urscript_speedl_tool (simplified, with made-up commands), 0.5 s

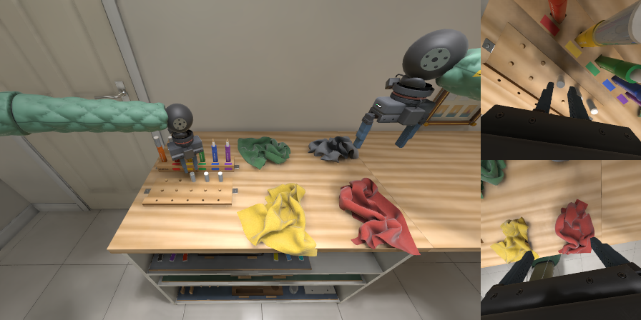R 383 274 402, 0 100 0, 100 0 3, 110. L -193 457 502, 0 100 0, 88 0 48, 28. Base. Camera 534, 0 64 77, 100 0 0

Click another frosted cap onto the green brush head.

right: speedl(in_tool([0.000, 0.000, 0.000, 0.00, 0.00, 0.00]), a=5)
right: rq_move(0)
left: speedl(in_tool([-0.002, -0.001, 0.046, 0.00, 0.00, 0.00]), a=5)
left: rq_move(189)
set_base([0.000, 0.000, 0.000])
